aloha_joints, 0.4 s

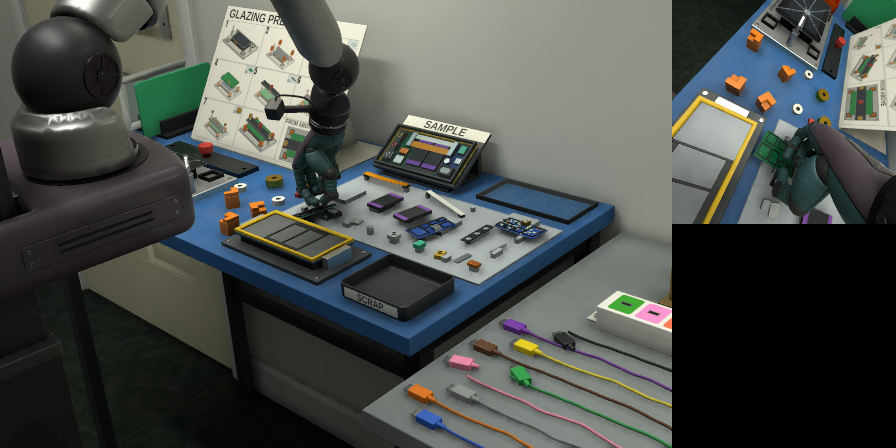R joints -17 58 -4 93 -141 -31 75, 492 149 17, -6 -35 -93, 6 93 -36, 4, tips 18 33 106, 18 61 108, 7 44 74, -10 40 66, -22 39 60. Torso joints 760. Base. Camera -308 -952 617, 54 73 -42, 78 -63 -8
[-0.295, 1.009, -0.064, 1.632, -2.459, -0.538, 1.317, 0.05, 0.018, 0.033, 0.106, 0.018, 0.061, 0.108, 0.007, 0.044, 0.074, -0.010, 0.040, 0.066, -0.022, 0.039, 0.060, 0.760, 0.000, 0.000, 0.000]

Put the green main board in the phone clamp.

[-0.303, 1.026, -0.070, 1.619, -2.460, -0.538, 1.322, 0.05, 0.018, 0.033, 0.107, 0.018, 0.061, 0.108, 0.007, 0.044, 0.074, -0.010, 0.040, 0.066, -0.021, 0.040, 0.059, 0.760, 0.000, 0.000, 0.000]
